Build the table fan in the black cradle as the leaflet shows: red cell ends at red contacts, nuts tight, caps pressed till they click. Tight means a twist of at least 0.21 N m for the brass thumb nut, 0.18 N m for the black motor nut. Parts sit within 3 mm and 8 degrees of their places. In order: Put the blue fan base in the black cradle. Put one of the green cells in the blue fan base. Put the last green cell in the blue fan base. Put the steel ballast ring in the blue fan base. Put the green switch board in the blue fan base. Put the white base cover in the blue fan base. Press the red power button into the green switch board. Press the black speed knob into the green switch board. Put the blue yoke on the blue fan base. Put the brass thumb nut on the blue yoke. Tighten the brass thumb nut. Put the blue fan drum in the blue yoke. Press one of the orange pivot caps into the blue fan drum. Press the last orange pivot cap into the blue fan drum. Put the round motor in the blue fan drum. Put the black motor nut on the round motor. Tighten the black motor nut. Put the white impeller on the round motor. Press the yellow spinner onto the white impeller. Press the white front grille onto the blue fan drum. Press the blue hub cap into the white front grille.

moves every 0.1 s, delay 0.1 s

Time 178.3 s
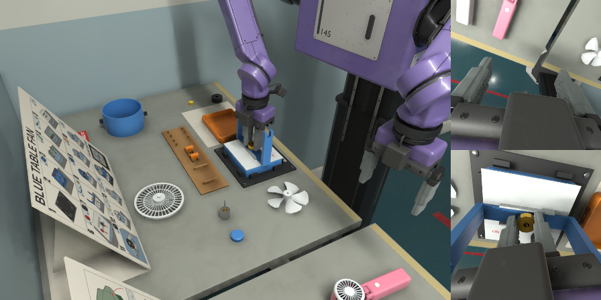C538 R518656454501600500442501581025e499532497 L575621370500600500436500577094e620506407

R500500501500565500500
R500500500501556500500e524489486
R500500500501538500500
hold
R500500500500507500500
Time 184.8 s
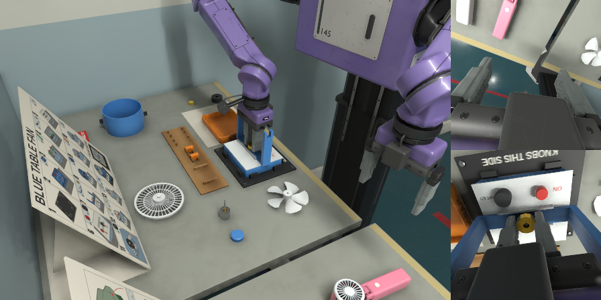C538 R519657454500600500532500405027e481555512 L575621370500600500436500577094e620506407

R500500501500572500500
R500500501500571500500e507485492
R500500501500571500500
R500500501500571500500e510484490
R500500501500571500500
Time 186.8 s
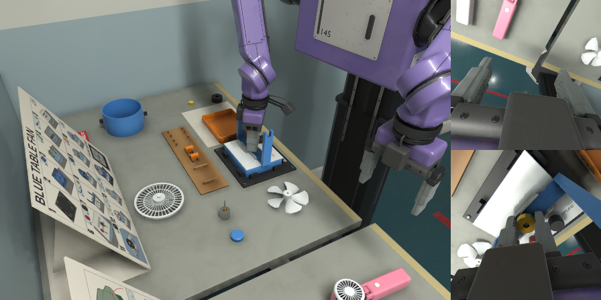C538 R518657454500600500521500598027e508528492 L575621370500600500436500577094e620506407

hold
hold
R500500500500500500511
hold
hold
hold
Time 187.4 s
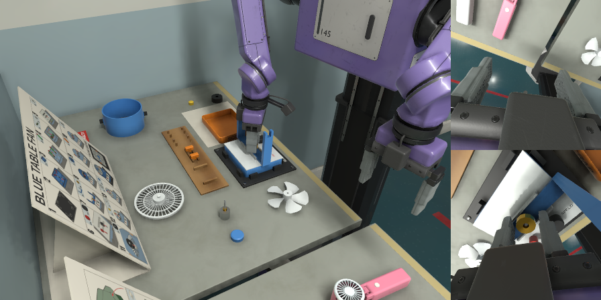C538 R518657454500600500522500598038e508528492 L575621370500600500436500577094e620506407

R500500500500494500500
R500500500500478500500e487506507
R500500500500460500500
R500500501500444500500
R500500500500435500500e471517517
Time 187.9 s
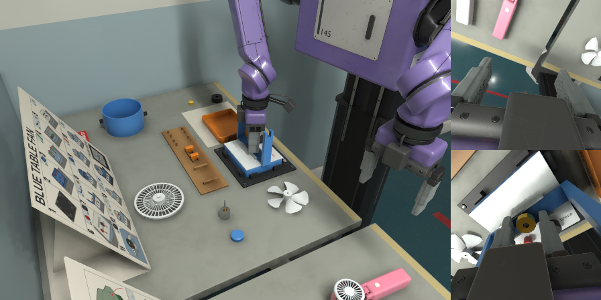C538 R519657454500600500483500599038e503530495 L575621370500600500436500577094e620506407

R500500500500431500500
R500500500500430500500e471522519
R499500500500429500500
R499500500500429500500e477521517
R500500500500429500500
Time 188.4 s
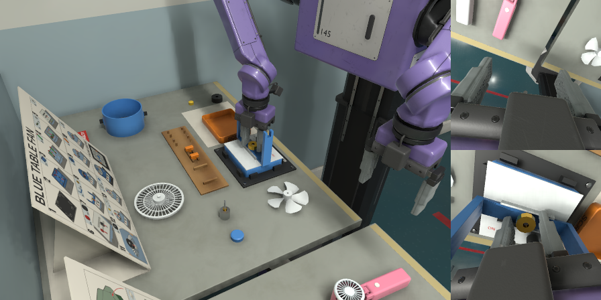C538 R518657454500600500407500536038e491539502 L575621370500600500436500577094e620506407

R500500500500429500500e482520515
R500500500500429500500
R500500500500429500500e486520513
R500500500500429500500
R500500500500429500500e489518511
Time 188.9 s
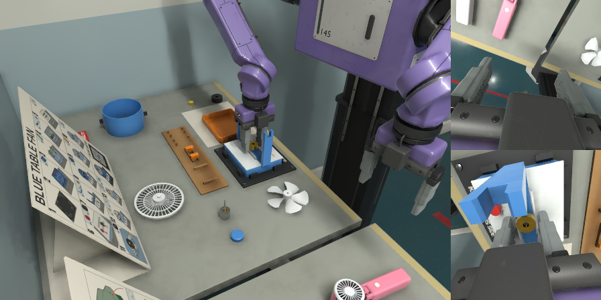C538 R518657454500600500422500437038e485547507 L575621370500600500436500577094e620506407

R500500500500429500500
R500500500500429500500e490517511
R500500500500429500500
R500500500500429500500e493517508
R500500500500429500500
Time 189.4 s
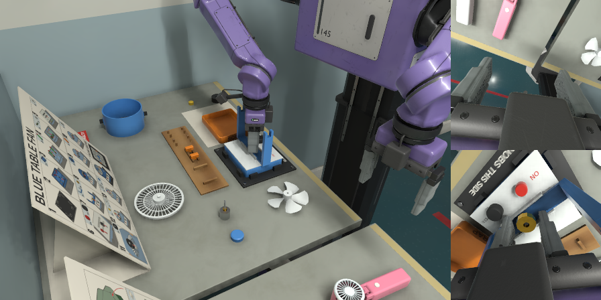C538 R518657454500600501515501401038e481554511 L575621370500600500436500577094e620506407

R500500500500429499500e493516510
R500500500500428499500
R500500500500429500500e495515508
R500500500499429500500
R500500501500432500500e496514507
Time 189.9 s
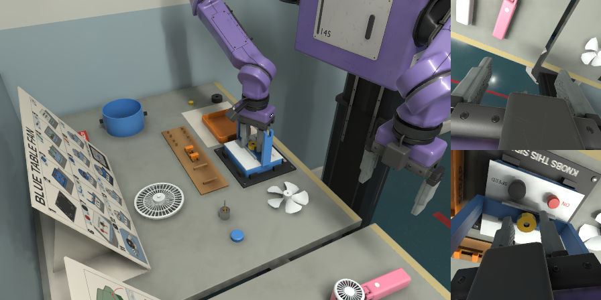C538 R518657454500600500593500464038e479560514 L575621370500600500436500577094e620506407

R500500500500439500500
R500500500500452500500
R500500500500471500500
R500500500
hold
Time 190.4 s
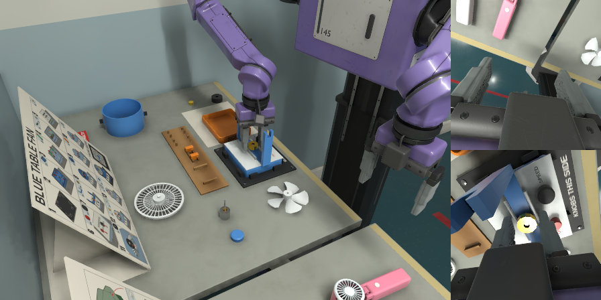C538 R518657454500600500597500526038e478563516 L575621370500600500436500577094e620506407

hold
hold
R500500500500500500462
hold
hold
hold
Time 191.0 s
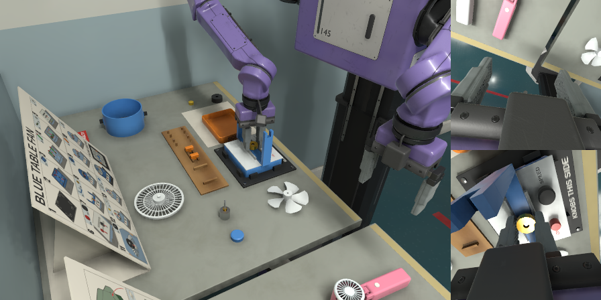C538 R518657454500600501596500527026e478563516 L575621370500600500436500577094e620506407

R500500500500506500500
R500500500499521499500e500499501
R500500500499538499500
R500500500500554499500e501493499
R500500500500563500500
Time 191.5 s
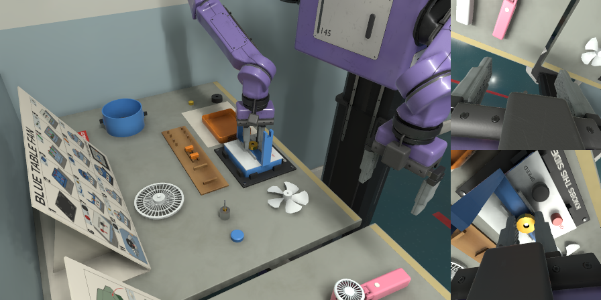C538 R519657454500600500600500490026e478561516 L575621370500600500436500577094e620506407

R500500500501567500500e504489493
R500500500500569500500
R500500500500569500500e504488494
R500500500500570500500
R499500500500569500500e505488493
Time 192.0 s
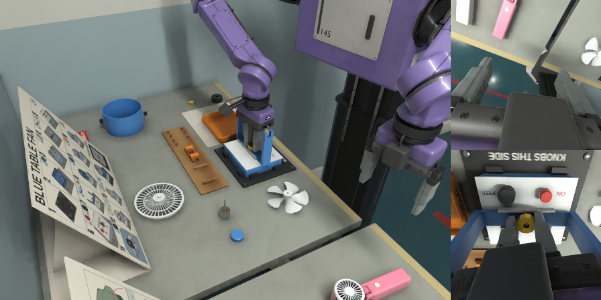C538 R519657454500600500545500411026e480556513 L575621370500600500436500577094e620506407

R499500500500569500500
R499500500500569500500e505487494
R499500501500570500500
R499500501500570499500
R499500501501570499500e509484490
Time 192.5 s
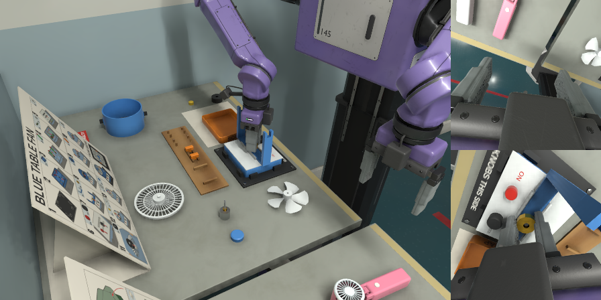C538 R519657454500600500448500415026e483550509 L575621370500600500436500577094e620506407

R500500501501569500500
R500500501501569500500e511484489
R500500501501569500500
R500500501500567500500e512484490
R500500501500559500500
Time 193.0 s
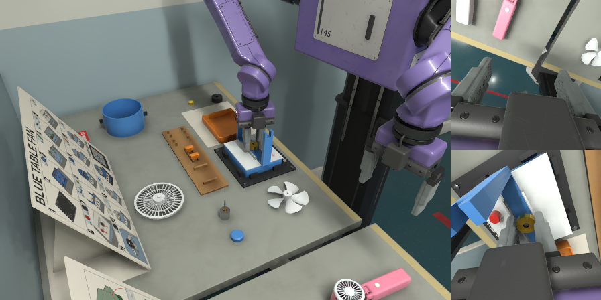C538 R519657454500600500400500499025e488543505 L575621370500600500436500577094e620506407

R500500500500546500500
R500500500500528500500
hold
hold
hold
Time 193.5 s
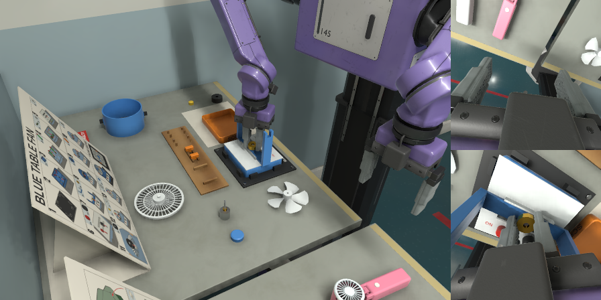C538 R519657454500600500408500540025e491539502 L575621370500600500436500577094e620506407

hold
R500499501500504500500
R499499501501508500500
R499499501501511500500
R499499501501511500500e502498499
R500499501500511500500
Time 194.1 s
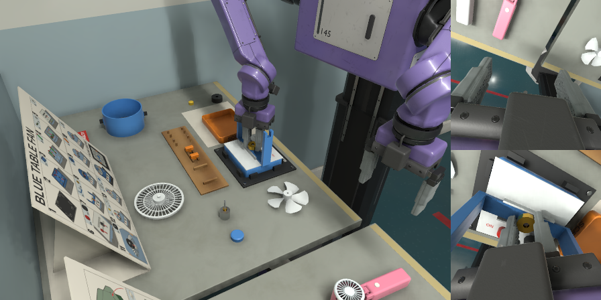C538 R518657454500600500412500548025e492538502 L575621370500600500436500577094e620506407

R500499501500512500500
R500499501501512500500
R500499501501512500500
R500499501501512500500
R500499501500512500500e502498499
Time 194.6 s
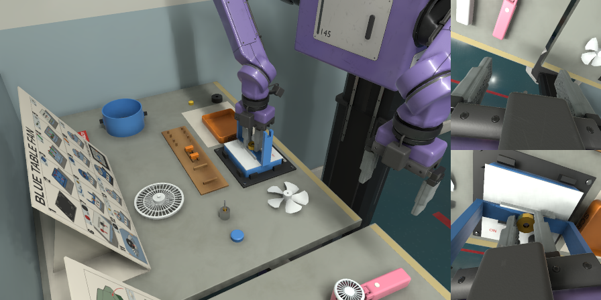C538 R518657454500600500422500562025e494537500 L575621370500600500436500577094e620506407

R500499501500511500500
R500499501500511500500
R500499501501511500500
R500499501501512500500
R500499501500512500500
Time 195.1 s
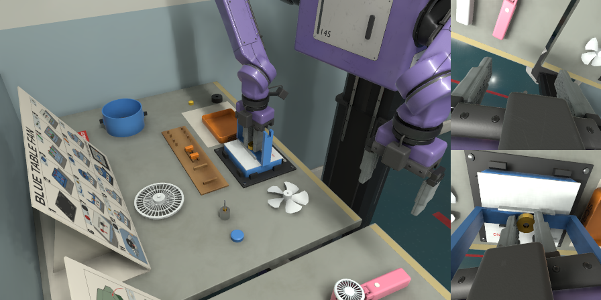C538 R519657454500600500433500575025e495536499 L575621370500600500436500577094e620506407

R500499501500512500500
R500499501500512500500
R500499501501512500500
R500499501501512500500e502498498
R500499501500512500500
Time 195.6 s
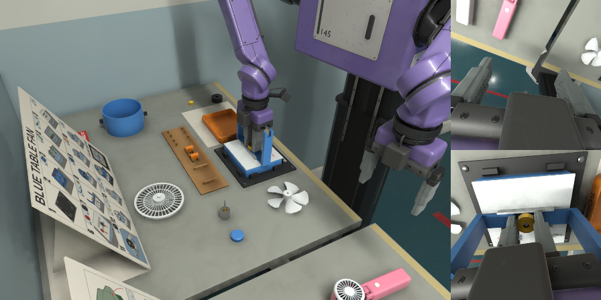C538 R519657454500600500447500585025e497534498 L575621370500600500436500577094e620506407

R500499501500512500500
R500499501501511500500
R500499501501511500500
R500499501500512500500
R500499501500512500500
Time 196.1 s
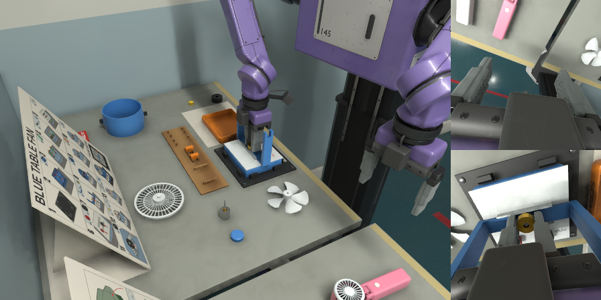C538 R519657454500600500462500593025e499533497 L575621370500600500436500577094e620506407

R500499501501512500500
R499499501501510500500
R499499501501507500500e501500500
R499499501500505500500
R500499501500504500500
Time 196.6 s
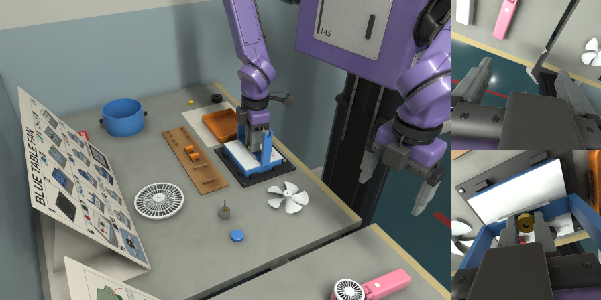C538 R518657453500600500475500597025e500532496 L575621370500600500436500577094e620506407

R500499501500504500500
R500500501500499500500
hold
hold
hold
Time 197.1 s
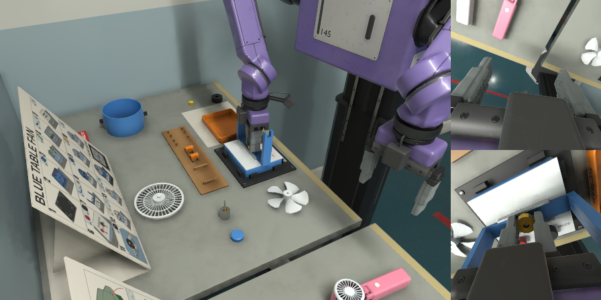C538 R518657454500600500477500597025e501532496 L575621370500600500436500577094e620506407

hold
R500499500500502500500
R500499500500505500500
R500499500500508500500
R500499501500509500500
R500499501500507500500
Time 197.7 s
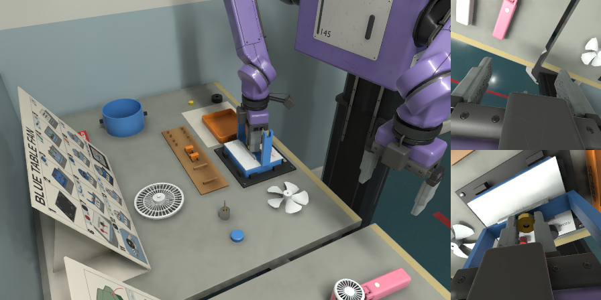C538 R519657453500600500483500599025e502531495 L575621370500600500436500577094e620506407

hold
hold
hold
R500499501500501500513
hold
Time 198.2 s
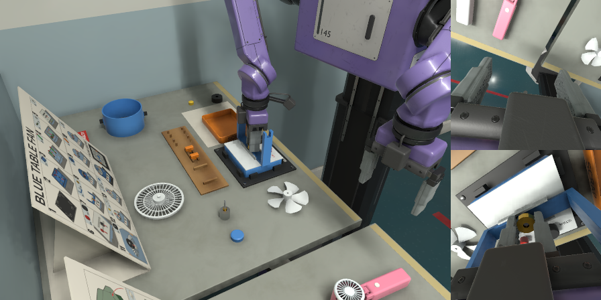C538 R518657454500600500486500599038e502531495 L575621370500600500436500577094e620506407

R499499501501501500500
R500500500
hold
hold
R500500500
